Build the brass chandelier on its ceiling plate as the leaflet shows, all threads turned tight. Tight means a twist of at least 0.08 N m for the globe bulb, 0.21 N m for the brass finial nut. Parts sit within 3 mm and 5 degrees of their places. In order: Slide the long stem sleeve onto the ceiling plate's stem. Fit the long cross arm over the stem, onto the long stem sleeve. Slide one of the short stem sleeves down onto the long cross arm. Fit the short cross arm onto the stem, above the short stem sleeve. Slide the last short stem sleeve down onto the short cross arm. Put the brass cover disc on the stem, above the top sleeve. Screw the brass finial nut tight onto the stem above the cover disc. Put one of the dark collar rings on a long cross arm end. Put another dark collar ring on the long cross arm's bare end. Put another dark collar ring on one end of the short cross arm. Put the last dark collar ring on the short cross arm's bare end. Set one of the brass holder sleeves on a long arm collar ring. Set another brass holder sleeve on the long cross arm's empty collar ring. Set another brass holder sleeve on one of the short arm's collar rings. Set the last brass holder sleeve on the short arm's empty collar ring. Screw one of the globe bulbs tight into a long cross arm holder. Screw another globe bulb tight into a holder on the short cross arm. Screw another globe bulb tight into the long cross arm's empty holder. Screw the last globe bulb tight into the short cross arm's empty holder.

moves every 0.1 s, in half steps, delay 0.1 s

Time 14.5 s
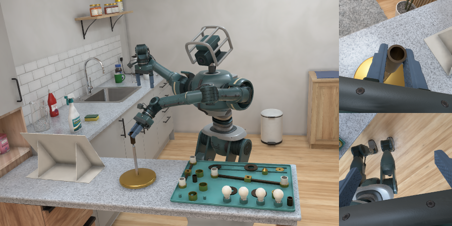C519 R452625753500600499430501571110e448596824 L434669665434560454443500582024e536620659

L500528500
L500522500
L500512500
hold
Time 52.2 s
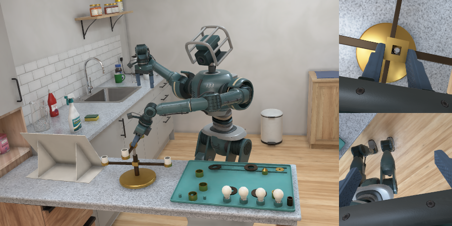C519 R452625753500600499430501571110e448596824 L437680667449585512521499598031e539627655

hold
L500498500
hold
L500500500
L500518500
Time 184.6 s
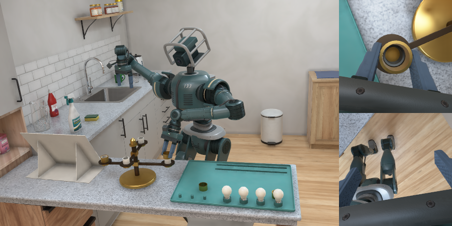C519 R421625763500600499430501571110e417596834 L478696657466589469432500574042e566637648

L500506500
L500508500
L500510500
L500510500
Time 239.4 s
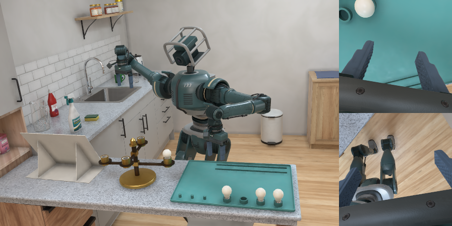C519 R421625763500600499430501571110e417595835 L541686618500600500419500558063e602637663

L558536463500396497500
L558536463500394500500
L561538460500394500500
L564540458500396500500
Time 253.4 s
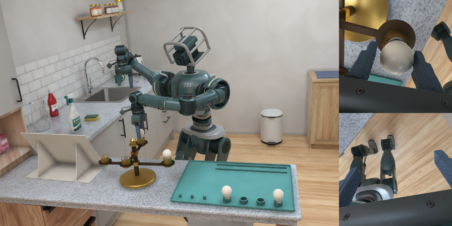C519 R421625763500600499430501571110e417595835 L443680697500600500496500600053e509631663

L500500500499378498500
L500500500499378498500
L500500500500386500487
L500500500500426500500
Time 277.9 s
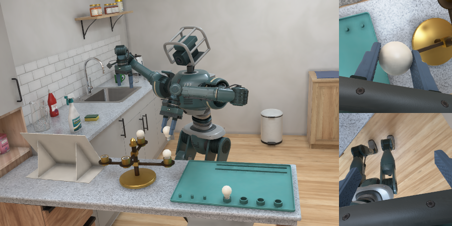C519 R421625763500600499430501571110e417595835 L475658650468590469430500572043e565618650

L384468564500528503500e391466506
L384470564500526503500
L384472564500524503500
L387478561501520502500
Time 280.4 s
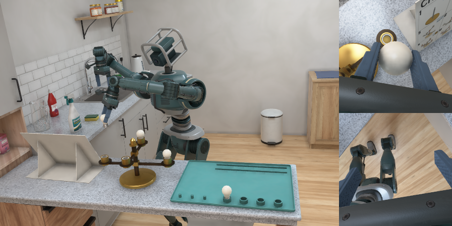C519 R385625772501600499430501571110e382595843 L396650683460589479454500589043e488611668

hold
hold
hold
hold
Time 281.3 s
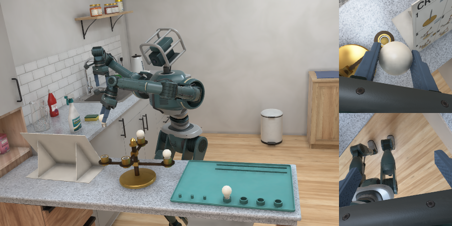C519 R385625773500600499430501571110e381595844 L396650683460589479454500589043e488611668

L503584497
L503598497
L504608499
L504604499
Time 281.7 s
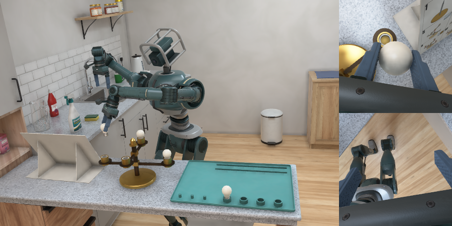C519 R385625773500600499430501571110e381595844 L396668683460589479454500589043e488621665

L502580499
L500554500
L500528500
L501514502
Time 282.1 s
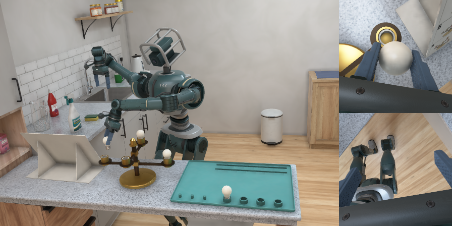C519 R385625772500600499430501571110e381595844 L397683683460589480454500589043e487627664

hold
hold
hold
L489502483
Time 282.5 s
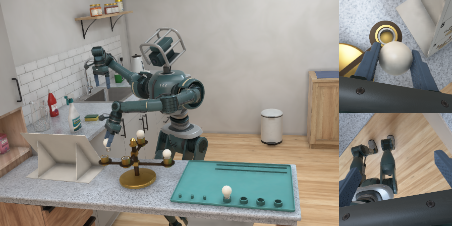C519 R385625773500600499430501571110e381595844 L397684683460589480454500589043e487627664

L478504467
L475506463e493502504
L477506469
L485506481
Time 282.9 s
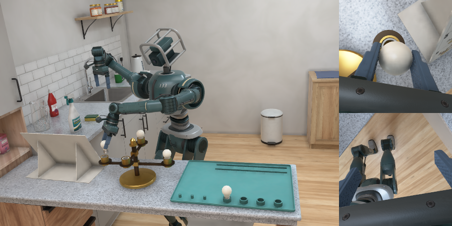C519 R385625772500600499430501571110e381595844 L393685677460589480454500589043e485628665

L495510494
L500510500
L500510500
L500514500
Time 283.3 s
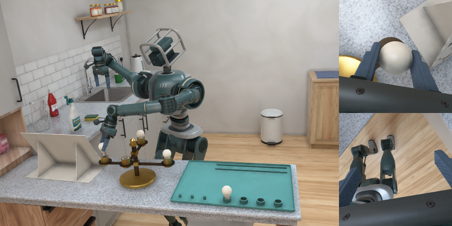C519 R385625773500600499430501571110e381595844 L392687675460589479454500589043e485629665

L500520500
L500522500
L500520500
L500514500
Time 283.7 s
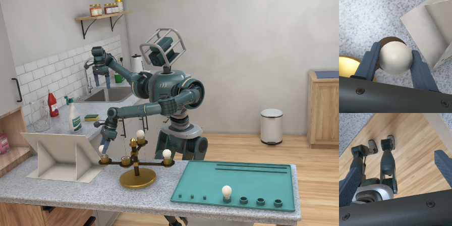C519 R385625773500600499430501571110e381595844 L392691675460589480455500589043e485631665

hold
hold
hold
L500500497
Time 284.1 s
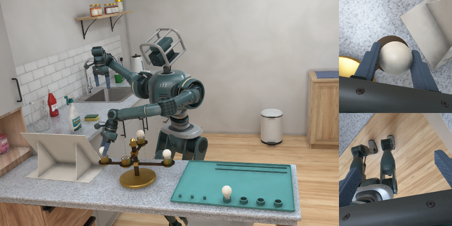C519 R385625773500600499430501571110e381595844 L392693676460589480455500589043e484632665

L500502497
L500506497
L500500500
L500500497
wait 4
L500500497500500500515
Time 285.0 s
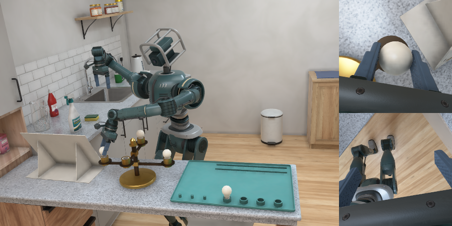C519 R385625773500600499430501571110e381595844 L392693676460589480455500589043e484632665

hold
hold
hold
L500500500500498500500
L503502500515474490500
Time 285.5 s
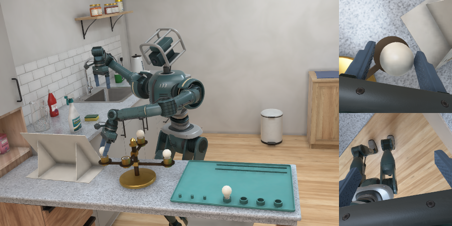C519 R385625773500600499430501571110e381595844 L392693675460589480454500589058e485632665

L504504502538438474500
L505504506549410462500
L506504508547400453500
L506502508535398464500
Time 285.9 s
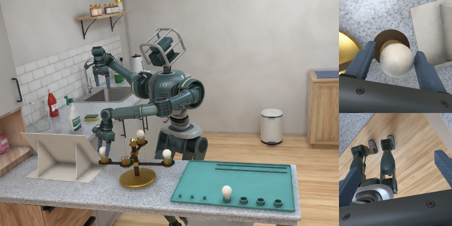C519 R385625773500600499430501571110e381595844 L393693675486599491417493556058e472634673

L504500505517398483500
L503500500505398496500
L502500499500398500500
L499500498499396498500
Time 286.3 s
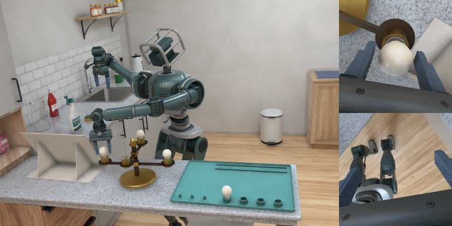C519 R385625772500600499430501571110e381595844 L393694676499600500401500485058e469634676

L499500498499396498500
L500498500500396500500
L500498500500398500500
L500500500502422499500
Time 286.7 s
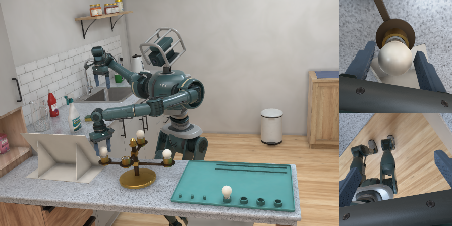C519 R385625773500600499430501571110e381595844 L393693676499600499439499421058e469633676

L500500500502462499500
hold
L500500500
hold
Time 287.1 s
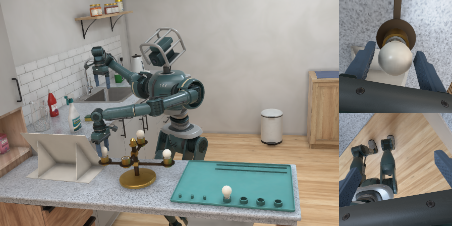C519 R385625773500600499430501571110e381595844 L393693676500600500461500408058e468633676

hold
L498500501500500500481
hold
L498500501
hold
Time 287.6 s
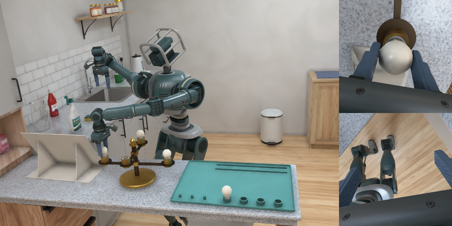C519 R385625773500600499430501571110e381595844 L393693676500600500461500408043e468634676

L500500500500502500500
L500500500500532500500
L500500500498578501500
L500502500498610501500
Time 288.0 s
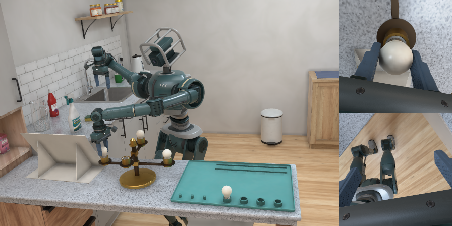C519 R385625773500600499430501571110e381595844 L393693676500600500439500421043e468634676

L499502498500618503500
L499502498500620503500
L499502498500622503500
L497502500498622504500
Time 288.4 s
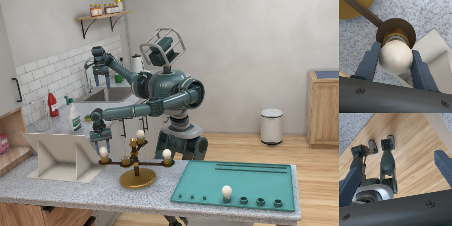C519 R385625773500600499430501571110e381595844 L393694676501600500400501496043e468635677

L497502500498620504500
L497502500501620504500
L497502500501622504500
L497502500501622504500
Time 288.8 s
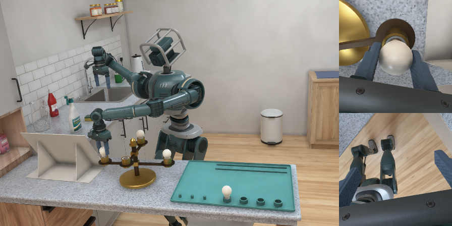C519 R385625773500600499430501571110e381595844 L394694676501600499433501574043e468635676

L497502500503622503500
L496502501503620503500
L496502501503620503500
L496502501501622502500
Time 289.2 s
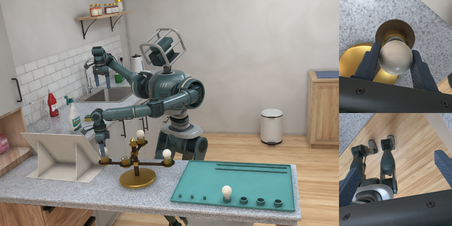C519 R385625773500600499430501571110e381595844 L394694676500600499514501599043e468636676

L496502501501622502500
L496502501501622502500
L496502501501622502500
L497502503501620502500
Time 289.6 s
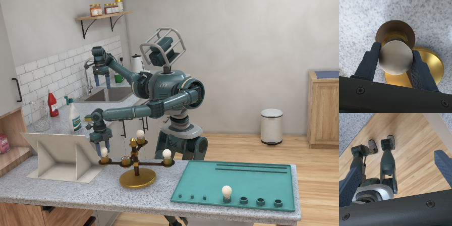C519 R385625773500600499430501571110e381595844 L393694676500600499586500552043e468636676

L497502503501620502500
L497502503501622502500
L497502503500622503500
L497502503500622503500
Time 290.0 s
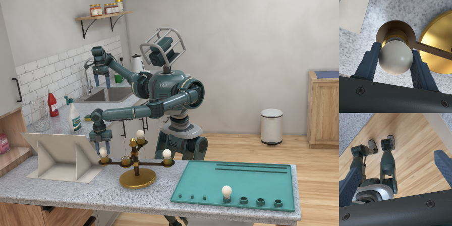C519 R385625773500600499430501571110e381595844 L393694676500600499595500467043e468637676

L497502503501622502500
L498502501501622502500
L498502501501620502500
L498502501501590502500
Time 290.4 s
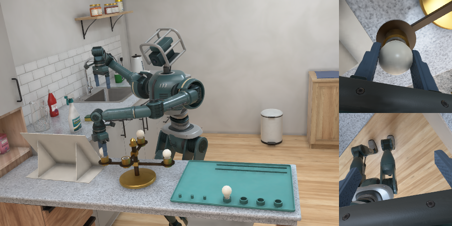C519 R385625773500600499430501571110e381595844 L393694676500600499535499406043e468637676

L498502501501544502500
hold
hold
L498502501501500502510
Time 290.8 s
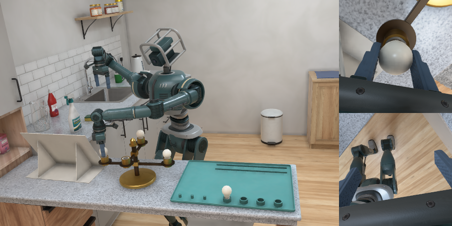C519 R385625773500600499430501571110e381595844 L393694676500600499516499401043e468637676

hold
hold
hold
L502498499502498499500
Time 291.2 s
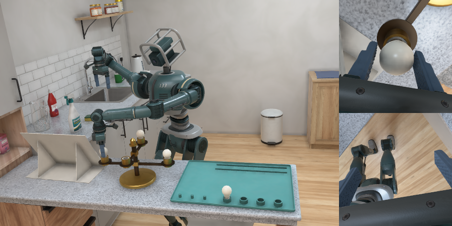C519 R385625773500600499430501571110e381595844 L393694676499600499516499401053e468637676

L502500499502468499500
L500500500500422500500
L500500500500388500500
Re500500500 L500500500502378499500e498492501
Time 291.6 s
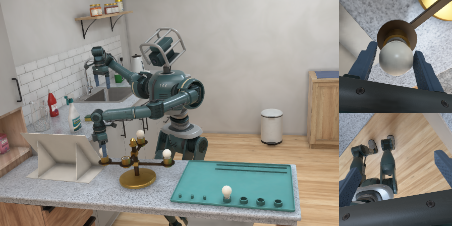C519 R385625773500600499430501571110e381595844 L393694676499600500560500420053e468637676

L500500500502378499500
L498500501500378497500
L500500500500378497500
L500500500500378500500
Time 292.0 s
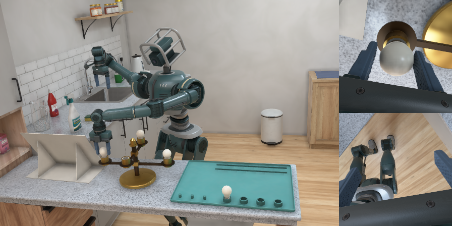C519 R385625773500600499430501571110e381595844 L393694676500600500600500496053e468636677

L500500500500378500500
L500500500500378500500
L500500500502376499500
L500500500502376499500
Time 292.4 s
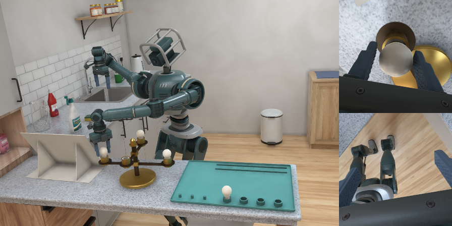C519 R385625773500600499430501571110e381595844 L393694676499600500566501575053e468636676

L500500500502378499500
L500500500500378497500
L500500500500378497500
L500498500499378498500
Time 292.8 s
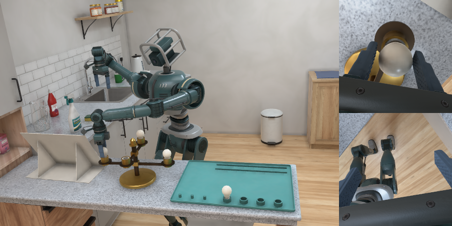C519 R385625773500600499430501571110e381595844 L393695676500600500483500599053e468636676

L500498500500378500500
L500500500500376500500
L500502500502376499500
L500500500500378497487
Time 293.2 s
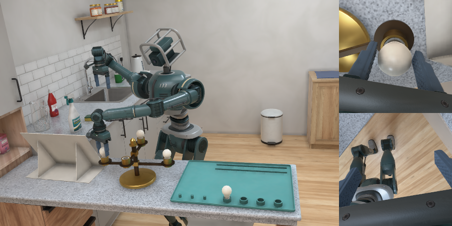C519 R385625773500600499430501571110e381595844 L393694676499600500413499549053e468635676

L500500500500410497500
L500500500500456500500
hold
hold
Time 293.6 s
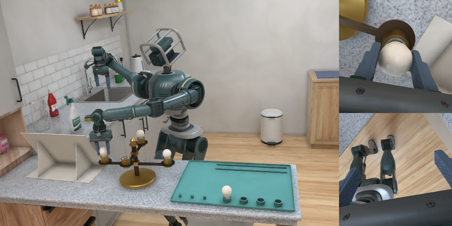C519 R385625772500600499430501571110e381595844 L393694676500600500400500509043e468635676

L498500501500532500496
L498500501500580503500
L498500501500612503500
L498500501500622503500
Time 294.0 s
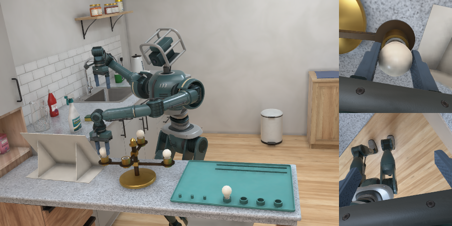C519 R385625772500600499430501571110e381595844 L393694676500600499416500554043e468635676

L498500501501622502500
L498500501501622502500
L498502501501624502500
L498502501501624502500
